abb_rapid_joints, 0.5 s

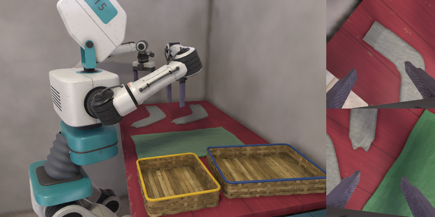R joints 117 17 -97 84 -67 92 -116, 470 -44 152, 5 0 -100, 3 -100 0, 90. L joints 121 49 -104 91 105 -98 69, 492 297 156, 8 5 -100, 48 -88 -1, 107. Torso joints 202. Base. Camera -214 -953 474, 53 79 -30, 83 -56 0
T_ROB_R: MoveAbsJ [117.2,16.6,-97.3,83.8,-67.0,92.4,-115.6], vmax, fine, tool0;
T_ROB_R: g_MoveTo 89.9;
T_ROB_L: MoveAbsJ [121.4,49.3,-104.1,91.2,105.1,-98.2,69.2], vmax, fine, tool0;
T_ROB_L: g_MoveTo 107.2;
Set_torso [202.1];
Set_base [0.0,0.0,0.0];

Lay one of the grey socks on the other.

T_ROB_R: MoveAbsJ [108.2,3.7,-101.7,69.3,-77.5,82.1,-120.8], vmax, fine, tool0;
T_ROB_R: g_MoveTo 42.3;
T_ROB_L: MoveAbsJ [113.4,33.9,-107.1,66.8,100.9,-91.4,67.8], vmax, fine, tool0;
T_ROB_L: g_MoveTo 41.6;
Set_base [-0.1,0.0,0.0];
